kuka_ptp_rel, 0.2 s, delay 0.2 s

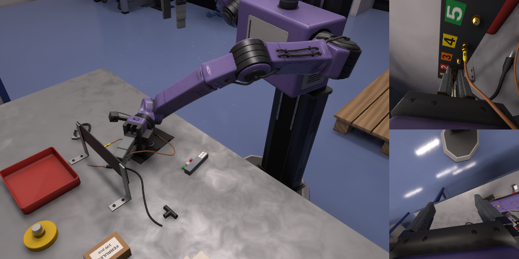R joints 154 42 61 107 97 118 -165, 393 -161 281, 0 0 -100, 0 100 0, 94. L joints 103 -7 33 61 -98 -104 -106, 720 165 78, 72 69 -3, 1 -6 -100, 15. Torso joints 666. Base. Camera 826 744 623, -38 -68 -63, -87 49 -1

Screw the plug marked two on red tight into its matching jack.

R: PTP_REL {A1 -0.02, A2 -0.07, A3 -0.05, A4 -0.18, A5 -0.02, A6 0.07, A7 -0.16}
L: PTP_REL {A1 3.36, A2 8.51, A3 4.04, A4 7.50, A5 -4.69, A6 11.89, A7 12.45}
